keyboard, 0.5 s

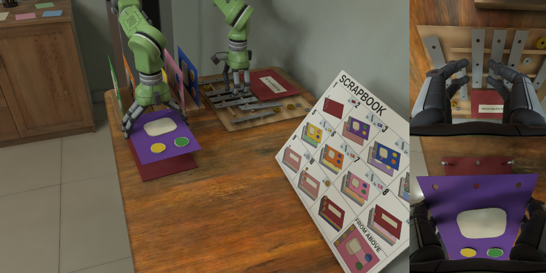R -142 576 830, -1 100 0, 92 0 39, 126, tips 18 -86 138, 18 86 138, -18 86 138, -18 -87 138. L 104 580 1062, 0 100 0, -34 0 94, 33, tips 18 24 147, 18 -25 147, -18 -24 146, -18 25 147. Base. Camera 654, 0 59 81, 100 0 0

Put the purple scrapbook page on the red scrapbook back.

R> a10 f29 w26 e1 L> x1
